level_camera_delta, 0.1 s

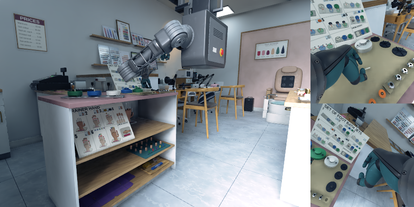R 97 -186 1611, 0 100 0, -75 -1 66, 11, tips 17 29 107, 17 65 108, 7 44 74, -10 40 66. L -53 80 1422, 37 90 23, 53 0 -85, 6, tips 17 -32 107, 18 -62 108, 6 -44 74, -10 -40 66. Base. Camera 916, 0 15 99, 100 0 0

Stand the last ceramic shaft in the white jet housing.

R500500500500500500501t500499500i500500500m500500500r500500499 L501513501500500500501t500500500i500500500m500500500r500500500 B500500500
